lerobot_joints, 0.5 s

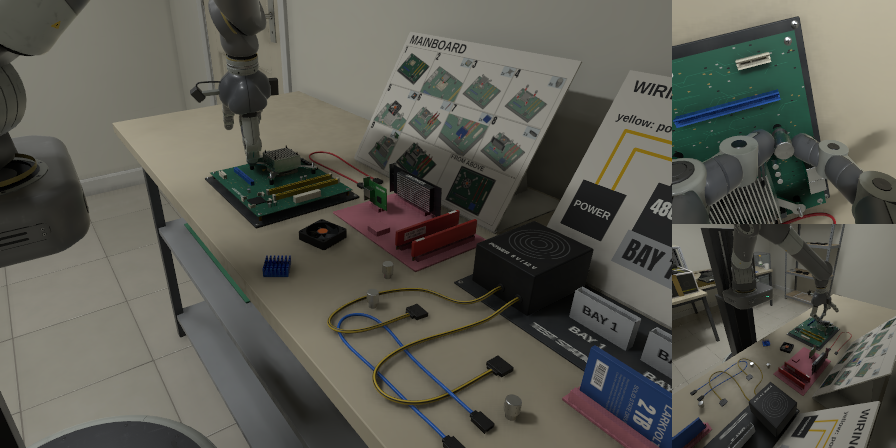R joints 31 46 67 118 -67 52 -24, 503 222 59, 5 16 -99, 24 96 17, 12, tips 0 -20 175, 30 117 163, 0 15 177, -30 119 161. Torso joints 699. Camera 143 -760 434, 44 76 -47, 86 -51 -2
{"j1.pos": 30.8, "j2.pos": 46.4, "j3.pos": 66.9, "j4.pos": 118.4, "j5.pos": -66.7, "j6.pos": 52.4, "j7.pos": -24.2, "grip.pos": 8, "thumb_x.pos": 0.0, "thumb_y.pos": -19.6, "thumb_z.pos": 175.3, "index_x.pos": 30.3, "index_y.pos": 117.2, "index_z.pos": 163.2, "middle_x.pos": 0.0, "middle_y.pos": 15.3, "middle_z.pos": 177.4, "ring_x.pos": -30.3, "ring_y.pos": 119.3, "ring_z.pos": 161.4, "t1.pos": 699.1}

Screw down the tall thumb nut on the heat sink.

{"j1.pos": 18.6, "j2.pos": 33.9, "j3.pos": 53.2, "j4.pos": 121.3, "j5.pos": -59.4, "j6.pos": 42.2, "j7.pos": 27.0, "grip.pos": 0, "thumb_x.pos": 0.0, "thumb_y.pos": -15.0, "thumb_z.pos": 173.7, "index_x.pos": 30.3, "index_y.pos": 102.3, "index_z.pos": 173.3, "middle_x.pos": 0.0, "middle_y.pos": 6.7, "middle_z.pos": 174.1, "ring_x.pos": -30.3, "ring_y.pos": 104.6, "ring_z.pos": 171.5, "t1.pos": 699.4}
